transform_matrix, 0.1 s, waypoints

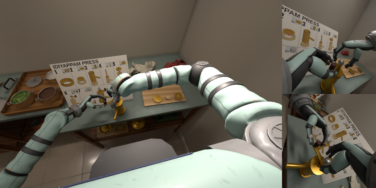R 412 52 165, 0 0 -100, 81 59 0, 37, tips 13 15 105, 20 64 105, 5 64 105. L 398 113 165, -11 -93 -34, -99 11 0, 26, tips 13 -20 104, 20 -59 105, 5 -59 105. Base. Head -13 54. Camera 77 -15 663, 55 -13 -83, -22 -98 1
right matrix: -0.590 0.808 0.002 0.412 0.808 0.590 -0.004 0.052 -0.004 0.000 -1.000 0.165; gripper: 0.037; thumb: 0.013 0.015 0.105; index: 0.020 0.064 0.105; middle: 0.005 0.064 0.105
left matrix: -0.039 -0.993 -0.108 0.398 -0.342 0.115 -0.933 0.113 0.939 0.001 -0.344 0.165; gripper: 0.026; thumb: 0.013 -0.020 0.104; index: 0.020 -0.059 0.105; middle: 0.005 -0.059 0.105
base: 0.000 0.000 0.000
head: -0.218 0.947

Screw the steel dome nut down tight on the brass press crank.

right matrix: -0.584 0.812 0.002 0.413 0.812 0.584 -0.007 0.050 -0.007 -0.003 -1.000 0.164; gripper: 0.015; thumb: 0.013 0.027 0.105; index: 0.020 0.052 0.105; middle: 0.005 0.052 0.105
left matrix: -0.039 -0.993 -0.108 0.396 -0.343 0.115 -0.932 0.111 0.939 0.001 -0.345 0.165; thumb: 0.013 -0.020 0.105
base: 0.000 0.000 -0.001
head: -0.226 0.946
